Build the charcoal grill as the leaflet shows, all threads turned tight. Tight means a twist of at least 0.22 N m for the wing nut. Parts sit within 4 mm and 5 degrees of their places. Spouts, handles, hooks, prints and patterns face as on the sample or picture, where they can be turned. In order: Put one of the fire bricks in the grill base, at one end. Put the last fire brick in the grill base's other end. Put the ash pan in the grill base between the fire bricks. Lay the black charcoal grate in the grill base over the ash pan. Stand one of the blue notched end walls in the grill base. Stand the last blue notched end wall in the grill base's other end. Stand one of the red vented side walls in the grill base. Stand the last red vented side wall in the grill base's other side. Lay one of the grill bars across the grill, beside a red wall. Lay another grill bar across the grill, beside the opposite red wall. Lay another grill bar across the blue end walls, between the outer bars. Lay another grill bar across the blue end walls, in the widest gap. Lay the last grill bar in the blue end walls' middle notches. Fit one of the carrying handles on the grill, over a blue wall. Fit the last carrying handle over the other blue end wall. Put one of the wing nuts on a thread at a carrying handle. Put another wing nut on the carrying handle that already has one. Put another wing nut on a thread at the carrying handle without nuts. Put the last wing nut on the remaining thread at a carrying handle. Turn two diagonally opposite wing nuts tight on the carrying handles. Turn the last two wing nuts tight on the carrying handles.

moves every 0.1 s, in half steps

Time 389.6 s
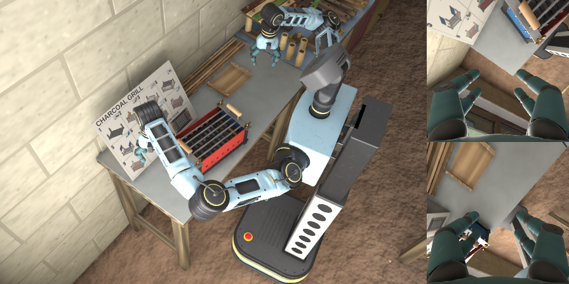C556 R558771531500600500600500499060t518462631i519539631m481538631r481461631e621748560 L458771414500600500600500497060t519538631i519462631m481462631r481538631e503734355

done
